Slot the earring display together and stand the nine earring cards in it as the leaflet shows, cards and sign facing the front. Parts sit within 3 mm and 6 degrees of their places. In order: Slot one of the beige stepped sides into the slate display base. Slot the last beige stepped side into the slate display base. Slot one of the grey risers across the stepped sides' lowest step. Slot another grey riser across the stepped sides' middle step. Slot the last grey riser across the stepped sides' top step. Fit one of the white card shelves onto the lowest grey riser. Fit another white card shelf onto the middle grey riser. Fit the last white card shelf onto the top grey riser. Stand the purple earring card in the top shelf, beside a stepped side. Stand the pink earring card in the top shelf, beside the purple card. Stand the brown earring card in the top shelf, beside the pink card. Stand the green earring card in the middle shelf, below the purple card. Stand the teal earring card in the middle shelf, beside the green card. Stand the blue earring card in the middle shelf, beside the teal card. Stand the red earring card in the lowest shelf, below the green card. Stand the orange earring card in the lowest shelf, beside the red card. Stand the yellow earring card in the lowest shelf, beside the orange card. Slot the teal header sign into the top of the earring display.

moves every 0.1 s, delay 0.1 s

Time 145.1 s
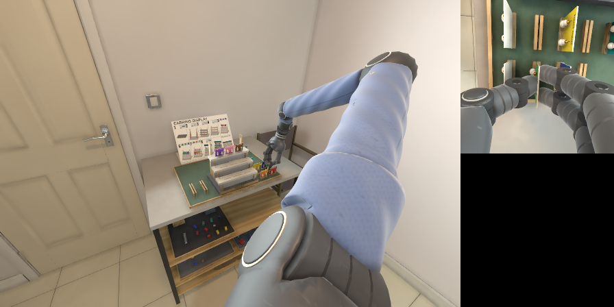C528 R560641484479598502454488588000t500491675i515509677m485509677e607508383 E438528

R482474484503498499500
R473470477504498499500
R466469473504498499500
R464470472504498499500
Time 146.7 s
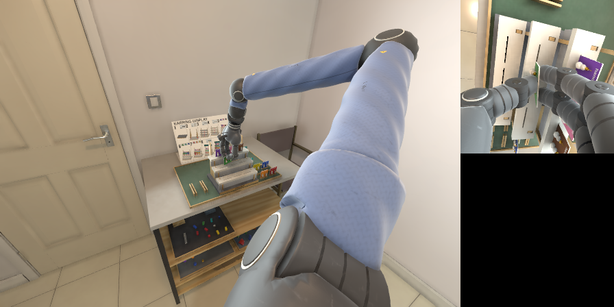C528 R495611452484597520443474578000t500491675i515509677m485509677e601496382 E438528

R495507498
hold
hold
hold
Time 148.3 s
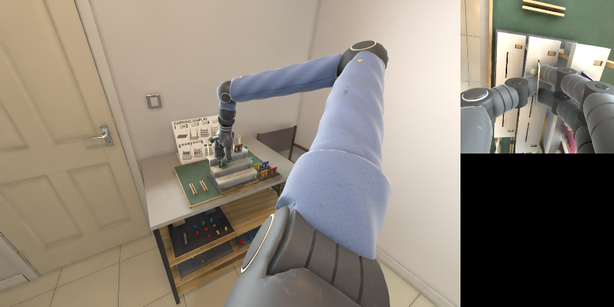C528 R490615450490598514448482584000t500491675i515509677m485509677e593501391 E438528

R498499497
hold
hold
R502500500499500504500
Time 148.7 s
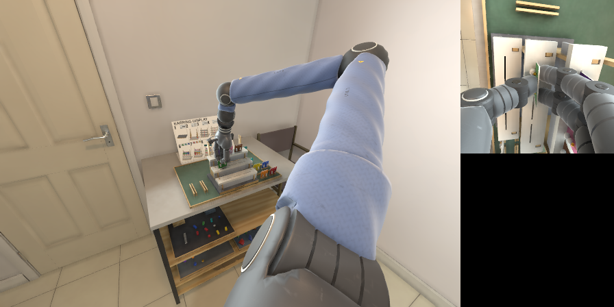C528 R489616450489598518453479586000t500491675i515509677m485509677e593502391 E438528

R504500502499500508500
R506500503499499510500
R507501504500499510500
R507502504500499509500
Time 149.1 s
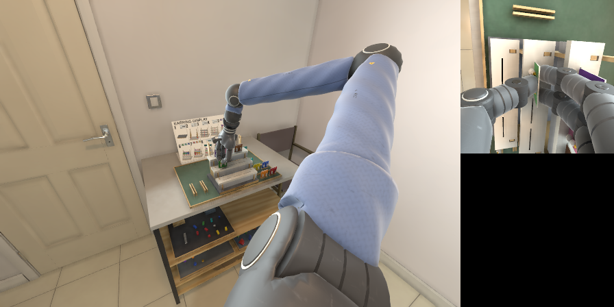C528 R490617451479596516455475586000t500491675i515509677m485509677e600503387 E438528

R506502504500499506500
R504501502501500503500
hold
hold
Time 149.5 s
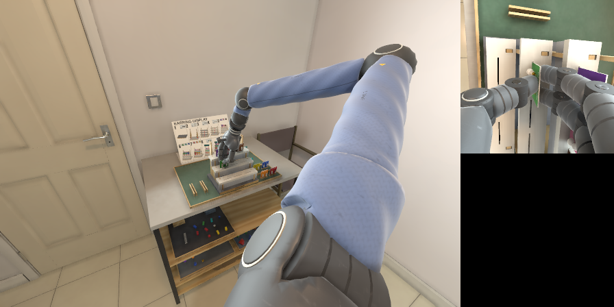C528 R492618453472594516456472585000t500491675i515509677m485508677e605504383 E438528

hold
Rt500513494i500489495m500489495
Rt500499500i500499500m500499500
Rt500498500i500501500m500501500
Rt500497500i500502500m500503500
Rt500497500i500504500m500504500
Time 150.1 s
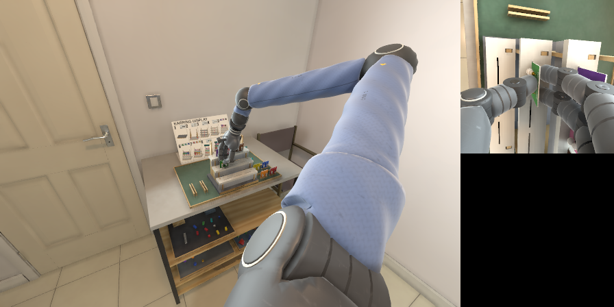C528 R492618453472594517456472585000t500489676i515511678m485510678e606504383 E438528

hold
Ri500502500
Rt500498500i500501500m500502500
Rt500498500i500501500
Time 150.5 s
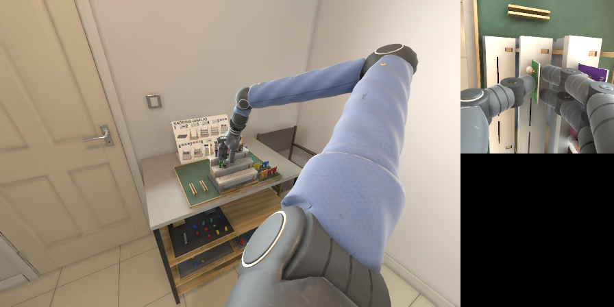C528 R492618453472594517456472585005t500486676i515514678m485513678e606504383 E438528

hold
Rt500498501m500501500
hold
hold
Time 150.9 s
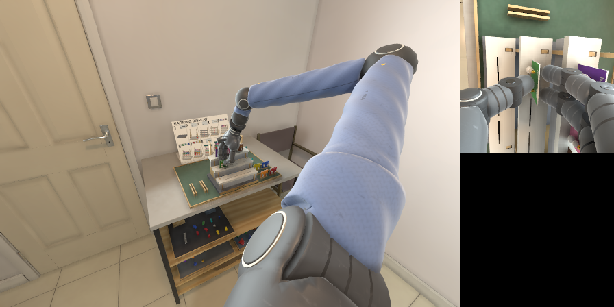C528 R492618453472594517456472585008t500484676i515515678m485515678e606504383 E438528

hold
hold
hold
R501497499
R503489497
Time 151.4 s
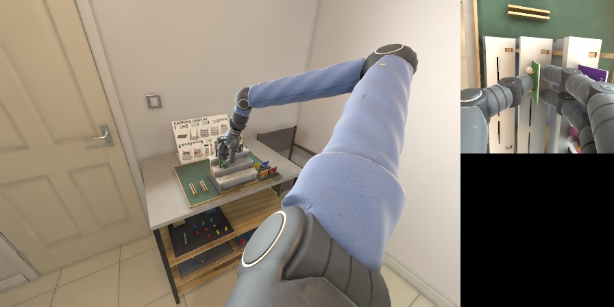C528 R492618453472594517456472585009t500483677i515515678m485515678e606504383 E438528

R506482496
R512480499499500500500
R520482505498500499500
R531484512498500499500
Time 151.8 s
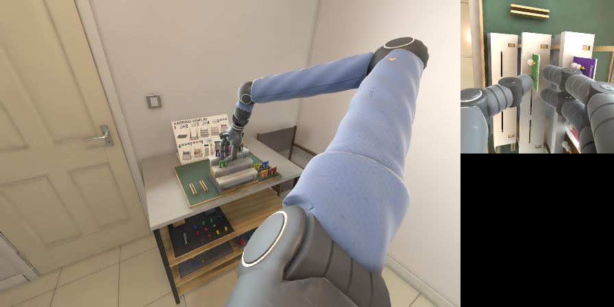C528 R496611453472595516456472586009t500483677i515515678m485515678e607500380 E438528

R540484518498499499500
R545485521497499499500
R546487524497500498500e499488493
R544492527498500498500e495491498
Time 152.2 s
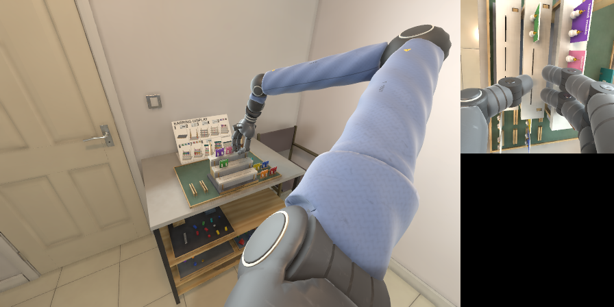C528 R513606462473596512455477586009t500483677i515515678m485515678e610495373 E438528

R542497530498500498500
R536505534498500498500
R530514538497500498500
R521522540498500498500
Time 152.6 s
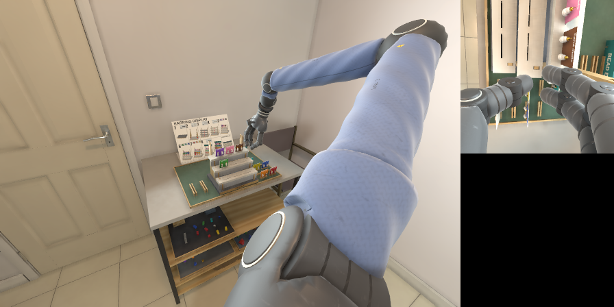C528 R530606476475596508455481587009t500483677i515515678m485515678e608492374 E438528

R513529539498500498500
R506534536498501498500
R502537534499501498500
R498539529499500498500e471533534
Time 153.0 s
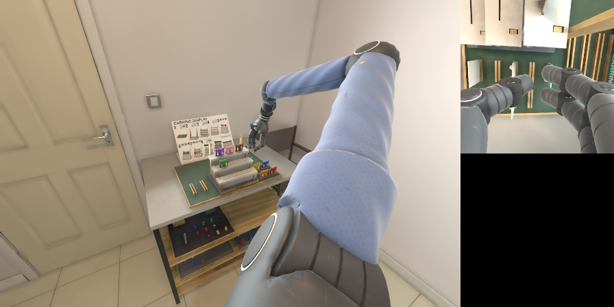C528 R535620493477597503454486588009t500483677i515515678m485515678e598502387 E438528

R496538523499500498500e473534531
R495531514
R495522506
R497510500
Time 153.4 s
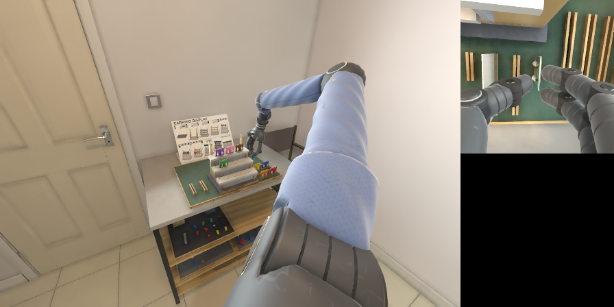C528 R534636502479598501454489588009t500483677i515515678m485515678e588514398 E438528

R499501498
hold
hold
hold
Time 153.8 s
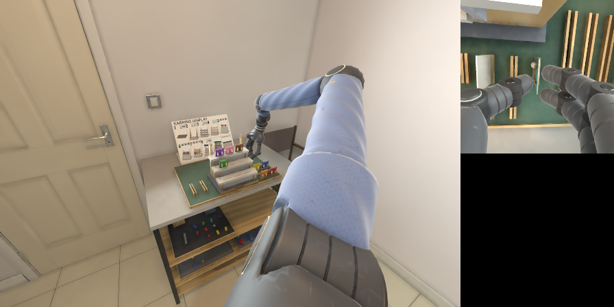C528 R533638503479598502454489588009t500483677i515515678m485515678e588516399 E438528

hold
R498505498
R497511498
R497513499
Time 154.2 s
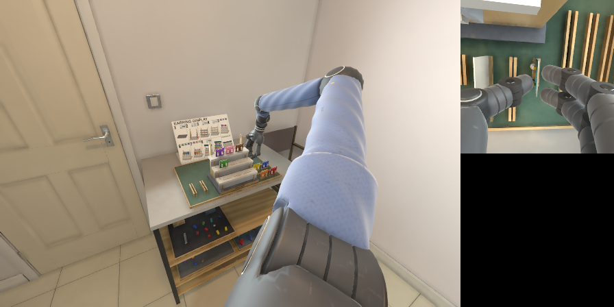C528 R533640503479598502454488588009t500483677i515515678m485515678e588517400 E438528

R498511499
R499506498
hold
R500497498
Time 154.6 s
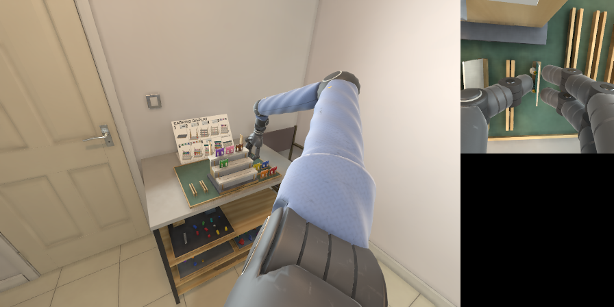C528 R532644503479598502454489588009t500483677i515515678m485515678e588520401 E438528

Rt500505500i500496500m500496500
Rt500506500i500495500m500495500
Rm500495500
Rt500505500i500495500m500495500
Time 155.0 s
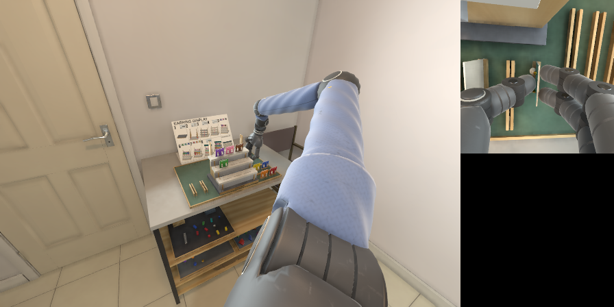C528 R532644503479598502454488588002t500488677i515512678m485512678e588520401 E438528

Rt500505498i500497499m500497499
Rt500515492i500489495m500489495
Rt500524486i500482491m500482491
Rt500526484i500479489m500480489
Rt500526485m500479489
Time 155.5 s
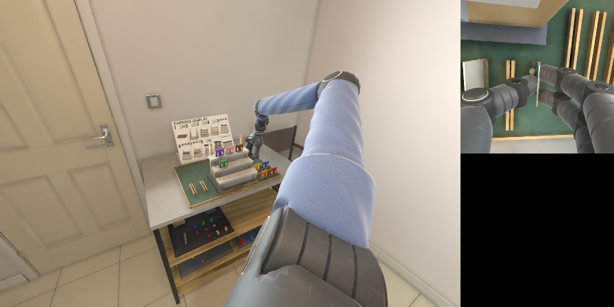C528 R532644503479598502454488588000t500491676i515509678m485509678e588520401 E438528

R500497498m500480490
R501492498
R501485497
R501475495
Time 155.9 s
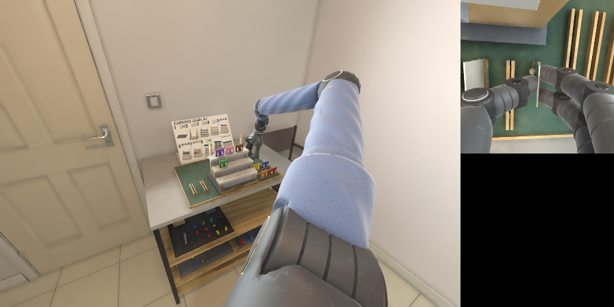C528 R532643503479598502454488588000t500491676i515509677m485509677e588520400 E438528

R501466492501499500500
R502456487502499500500e505475488
R503450483503499500500e507469483
R503447480503498499500
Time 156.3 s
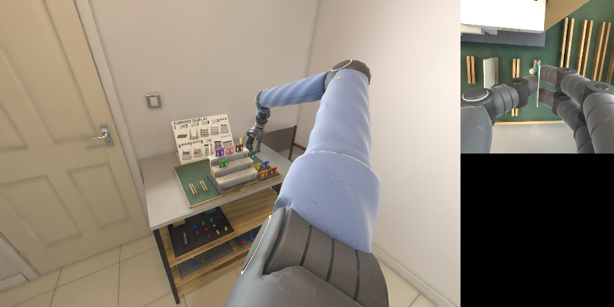C528 R533630500479598503454487588000t500491676i515509677m485509677e591510395 E438528

R504448478503497499500
R502452477503497499500
R498457475503497499500
R488470470504497499500
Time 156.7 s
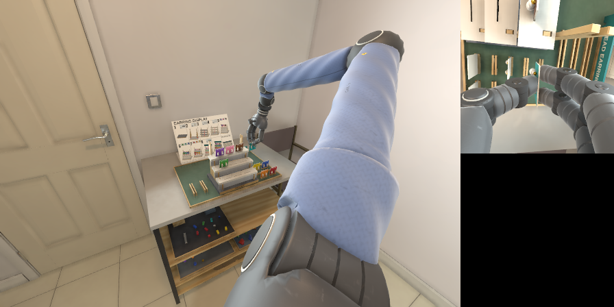C528 R534608491480598509450483585000t500491676i515509677m485509677e597495384 E438528

R479485465504497499500e512489484
R472497460504497499500e510494488
R467503458504498499500e509498491
R463507459504498499500
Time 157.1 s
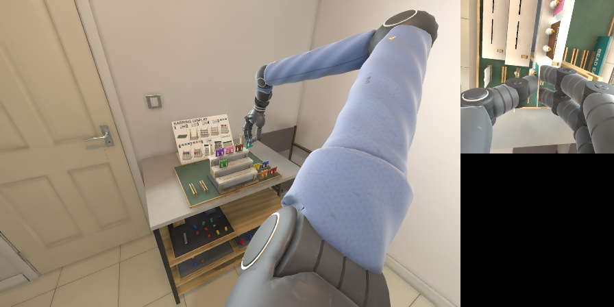C528 R526600477482597515446478581000t500491676i515509677m485509677e603488375 E438528

R463510463504497499500
R466517471503497499500
R472522481502498500500
R484522490501499500500
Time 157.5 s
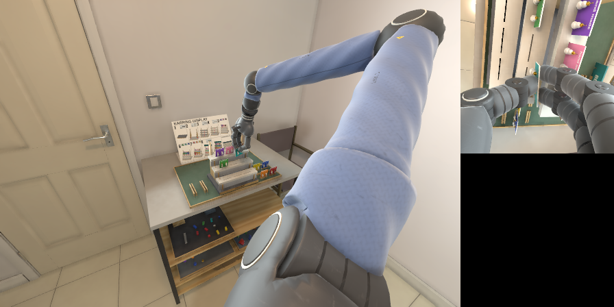C528 R510606462484596520443474578000t500491675i515509677m485509677e604489375 E438528

R495517496
R500509497
hold
hold
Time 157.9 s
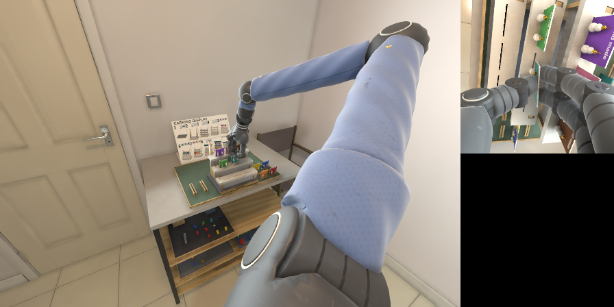C528 R506614459484596521442473577000t500491675i515509677m485509677e603493378 E438528

hold
R500500500
R499502500
R499502499
